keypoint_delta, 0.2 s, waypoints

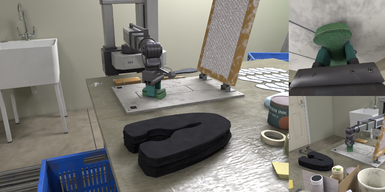R 29 355 1008, 1 100 0, -54 1 -84, 35. Base. Camera 387, -1 35 94, 100 3 0

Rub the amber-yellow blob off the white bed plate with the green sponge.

R493500497495500495500500502 B500500500
